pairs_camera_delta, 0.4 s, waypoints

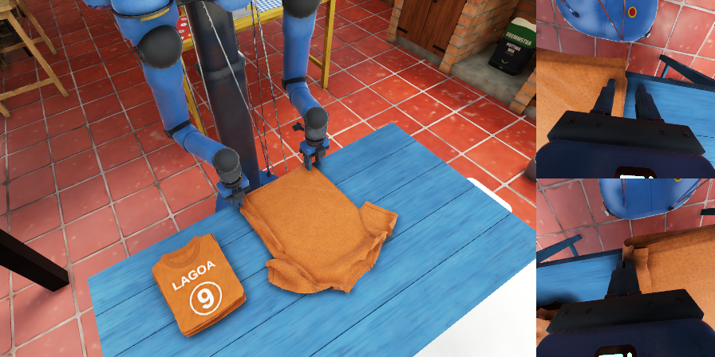R -105 84 1054, 7 61 79, 86 -44 26, 3. L 169 -55 1142, 7 61 79, 86 -44 26, 37. Base. Camera 1676, -7 -61 -79

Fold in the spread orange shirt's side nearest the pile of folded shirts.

R: position x=+1 y=+1 z=+0 rotation rx=+0.1 ry=+0.1 rz=+0.1 grip=-3 | L: position x=+0 y=+1 z=+2 rotation rx=-0.1 ry=+0.1 rz=+0.1 | base forward=+0 left=+0 turn_left=+0.0
